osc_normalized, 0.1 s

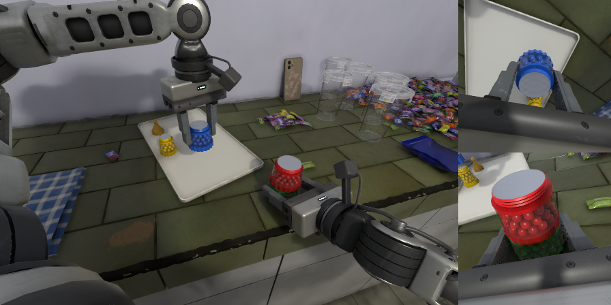R 433 129 26, 47 82 -33, 87 -50 0, 68. L 384 312 119, 0 0 -100, -95 31 0, 49. Base. Head 34 38. Camera 111 49 356, 65 45 -61, 57 -83 0

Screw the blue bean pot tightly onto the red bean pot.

[0.000, 0.000, 0.000, 0.000, 0.000, 0.000, -0.14, 0.032, -0.123, 0.053, 0.005, 0.007, 0.096, 0.19, 0.000, 0.000, 0.000, 0.000, 0.000]
